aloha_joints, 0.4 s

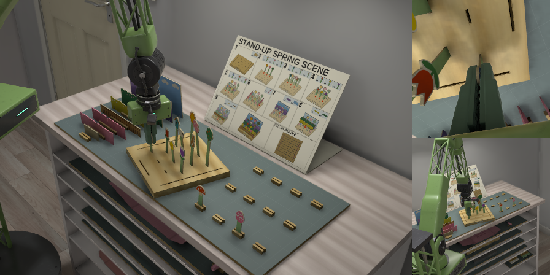R joints -13 37 132 -1 11 59, 633 127 55, 0 0 -100, -71 -70 0, 2. Torso joints 696. Base. Camera 1149 -917 806, -27 80 -53, 95 32 1
[-0.219, 0.648, 2.300, -0.013, 0.197, 1.024, 0.02, 0.696, 0.000, 0.000, 0.000]

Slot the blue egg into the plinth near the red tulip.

[-0.228, 0.664, 2.280, -0.098, 0.241, 1.116, 0.00, 0.696, 0.000, 0.000, 0.000]
